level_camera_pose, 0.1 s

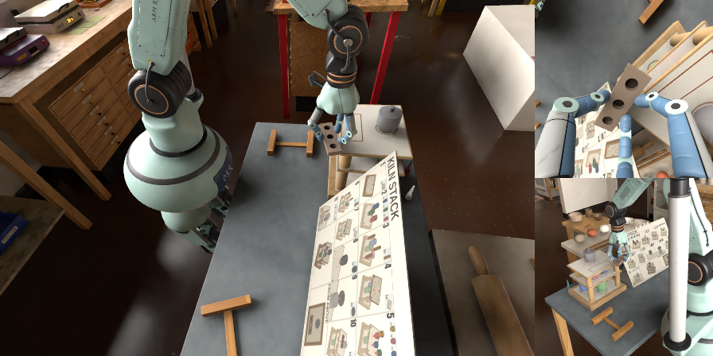R 129 477 539, -1 100 -1, 100 1 7, 37, tips 0 -30 147, 19 15 144, -20 15 144. Base. Camera 705, -7 76 65, 100 9 0
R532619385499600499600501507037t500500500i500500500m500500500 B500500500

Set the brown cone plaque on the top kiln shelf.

R542617392500600500600500495022t500511497i497494498m503495498
